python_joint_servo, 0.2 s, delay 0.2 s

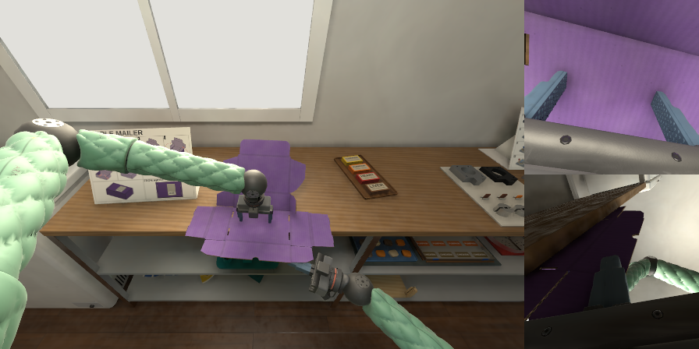R joints -15 43 -26 124 126 -28 83, 475 -98 819, 38 92 4, -92 38 0, 0. L joints 87 31 -112 115 69 -69 86, 638 25 836, 12 -1 -99, -8 -100 0, 100. Torso joints 711. Base. Head 0 40. Camera 140 -1 1480, 76 0 -65, 0 -100 0
right.servo_j([-0.254, 0.744, -0.448, 2.167, 2.203, -0.482, 1.445])
right.gripper.move(0.000)
left.servo_j([1.520, 0.541, -1.955, 2.015, 1.209, -1.209, 1.494])
left.gripper.move(0.100)
torso.move(0.711)
base.move(0.000, 0.000, 0.000)
head.move(-0.001, 0.699)

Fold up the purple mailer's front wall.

right.servo_j([-0.007, 0.966, -0.661, 2.273, 1.934, -0.283, 1.891])
left.servo_j([1.505, 0.540, -1.967, 2.006, 1.182, -1.195, 1.497])
torso.move(0.709)
base.move(0.000, 0.000, 0.001)
head.move(0.002, 0.699)
